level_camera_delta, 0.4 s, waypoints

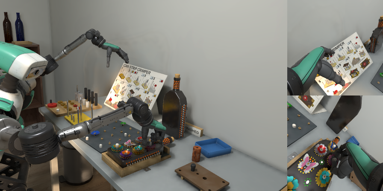R 51 490 905, 0 100 0, 67 0 74, 6, tips 17 31 107, 18 60 108, 7 44 68, -10 41 61, -22 40 55. L -139 259 1438, 28 93 -23, -92 19 -34, 96, tips 15 12 123, 21 -106 124, 4 -106 125, -13 -107 122, -28 -104 102. Base. Camera 555, 1 30 95, 100 -4 0

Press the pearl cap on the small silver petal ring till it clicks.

R500496500500500500499t500501500i500502500m500500505r500500502l500499504 L500500500 B500500500
